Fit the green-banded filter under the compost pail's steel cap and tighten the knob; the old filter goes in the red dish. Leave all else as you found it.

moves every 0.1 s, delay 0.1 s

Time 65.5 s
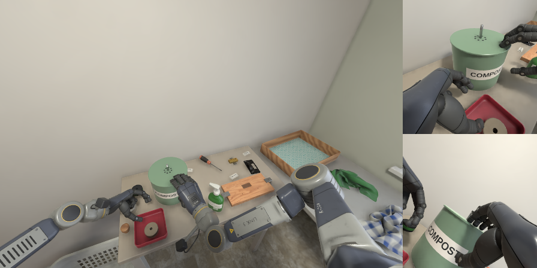C536 R477636344453559566466419547062t515508625i521585626m504585625r488586622l473588609e575587313 L444648333564577498494503400059t515491624i524416625m506417625r490460566l479461559e378593238

L487501519498484498500
L487501518498484500500e494470521
L489500516499486500500e496469523
L492500514498488500500e499482517
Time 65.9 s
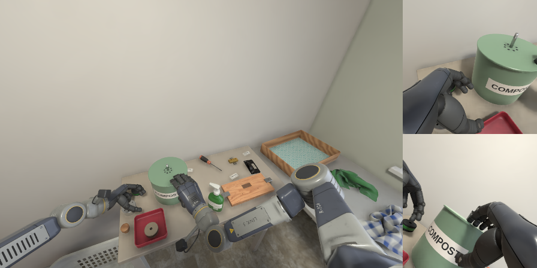C536 R477636344453559566466419547062t515508625i521585626m504585625r488586622l473588609e575587313 L438648342565575512519499402059t515491624i524416625m506417625r490460566l478461560e376585244

L493500513498489501500e502504505
L492500513498488502500e506527494
Ri500493499m500485497 L490500515498486504500
L488500518497485506500
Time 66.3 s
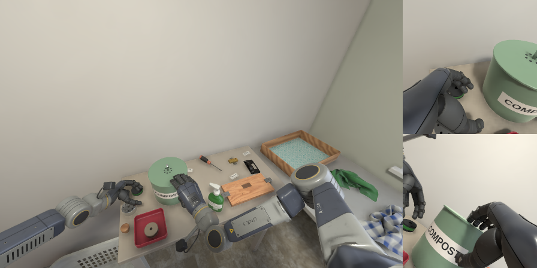C536 R477636344453559566465419547062t515508625i521585626m504585625r488586622l473588609e575587313 L435649348562576521536497407059t515491624i524416625m506417625r490460566l478461560e377585247

L488500520496484507500
L489500519496484508500
Rm500485498 L490500518496485509500
L491502517496486509500
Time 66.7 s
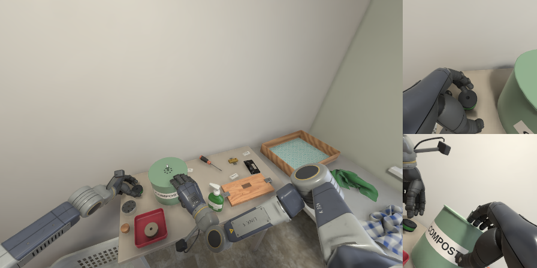C536 R477636344453559566465419547062t515508625i521585625m504585625r488586622l473588609e575587313 L428649357546584531559497419059t515491624i524416625m506417625r490460566l478461560e384599252

Ri500493500 L494507513497489507500
L497512508498494505500e507503514
L498509503499497503500
Ri499493501 L499503501
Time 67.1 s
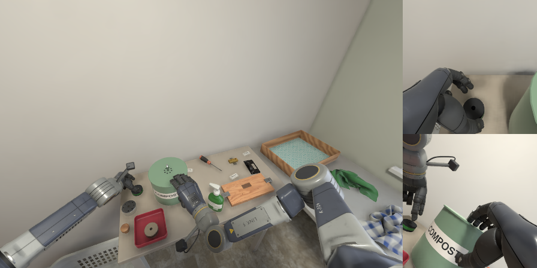C536 R477636344453559566465419547062t515508625i521585625m504586625r488586622l473588609e575587313 L425652362534588532569500428059t515491624i524416625m506417625r490460566l478461560e387601258

hold
Rm500485499
L501501500
L501506500
Ri500492500 L501512499
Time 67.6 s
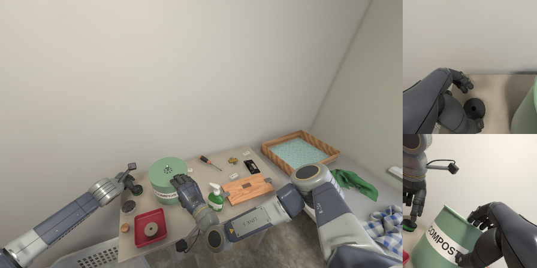C536 R477636344453559566465419547062t515508625i521586626m504586625r488586622l473588609e575587313 L425653362533589532570500429059t515491624i524416625m506417625r490460566l478461560e387601258

L501515499
L500515500t500497500i500502500m500502500
L500510500t500488500i500511500m500511500
Ri501492499m501484498 Lt500496500i500502500m500501500
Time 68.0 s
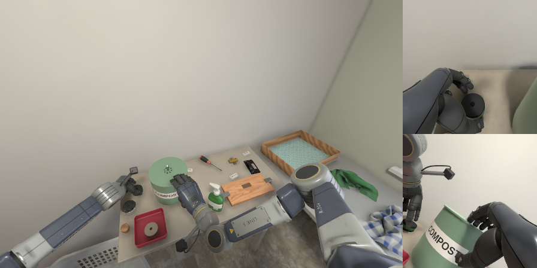C536 R477636344453559566465419547062t515508625i521586626m504586625r488586622l473588609e575587313 L425659362533589532570500429056t515489624i524417625m506418625r490460566l478461560e389605258

L500501499i500501500m500501500
L500500500t500502500i500505500m500501500
Lt501494500i500505500m500505500r500500499l501500499
Lt500499500i500502500m500502500r501500500l501500500
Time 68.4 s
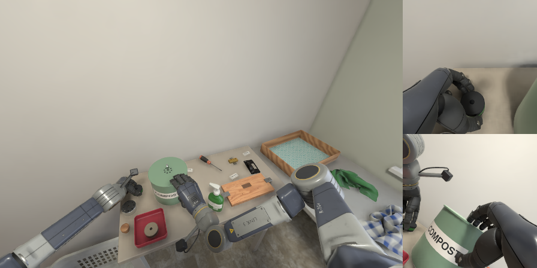C536 R477636344453559566465419547062t515508625i522585625m504586625r488586622l473588609e575587313 L425660362533589532570500429049t515486624i524422626m506421625r490460566l478461560e390605257

Ri499492500 Li500501500m500505500
Lt500495499i500505499m500503499
Lt501487499i499508499m500505499r499500497l500500498
Rm500484497 Lt502480497i499509499m500507498
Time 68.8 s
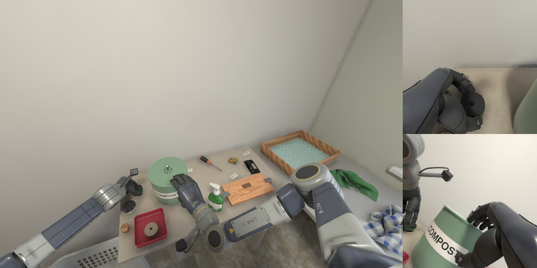C536 R477636344453559566466419547062t515508625i521585625m504586625r488586622l473588609e575587313 L425660362533589532570500429044t515484624i524426625m506425625r491460565l479461559e390605258

Ll501500497
Li499510498m500509498r500500497l501499497
Lt501482497
Lr500500497l500500498
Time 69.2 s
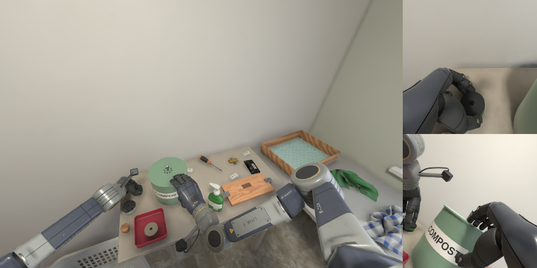C536 R477636344453559566466419547062t515508625i521585625m504585625r488586622l473588609e575587313 L425660362533589532570500429042t515483624i524426626m506425625r490460562l479461556e390605258

Lr500500497l500500498
hold
L501492500r500499497l500499498e497494501
L501481500500501500500e493488502
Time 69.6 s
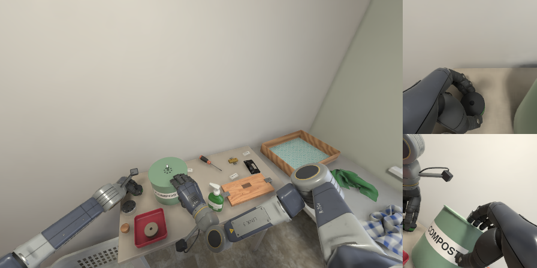C536 R477636344453559566465419547062t515508625i521585625m504585625r488586622l473588609e575587313 L425660362533589532570500429042t515483624i524427625m506425625r490460559l479460553e390605258

Rm500485498 L502467500500503500500e490482503
L504456500500505500500r500499499l500499499e488476504
L507451500500507500500e487470506
L509450501500509500500e488469506
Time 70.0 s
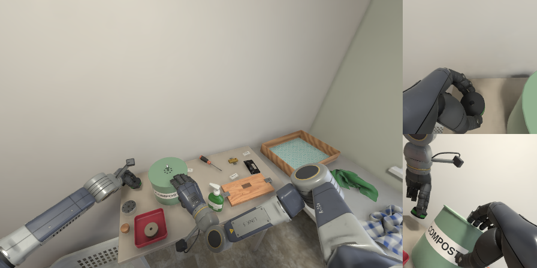C536 R477636344453559566465419547062t515508625i521585625m504585625r488586622l473588609e575587313 L426644362534589531566500425042t515483624i524427625m506425625r490459557l478459552e386598259

L513450502499510500500r499499499l500499499e492469509
L519452502499511500500e496471512
Ri500493501 L528458502500512500500e500473516
L535464503500512501500
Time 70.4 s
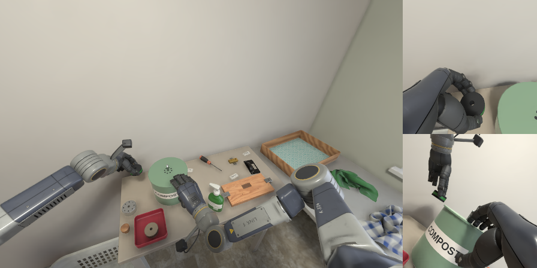C536 R477636344453559566465419547062t515508625i521585625m504585625r488586622l473588609e575587313 L433623363538589525554500416042t515483624i524427625m506425625r490458556l478458551e382584262

L541473503500512501500
Ri500492500m500485498 L546481503500511500500e513489525
L548489504500510500500e516493526
L547497504500509500500e519497526
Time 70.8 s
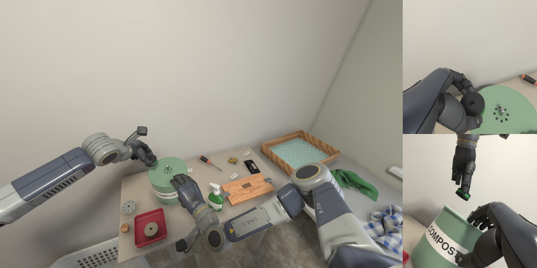C536 R477636344453559566465419547062t515508625i521585626m504585625r488586622l473588609e575587313 L454612364541589517536501407042t515483624i524427625m506425625r490458556l478458551e387576275

Ri500492499 L535506502500507500500e516502519
L519513501e509507509
L507511500500501500500e504507503
Le501502501
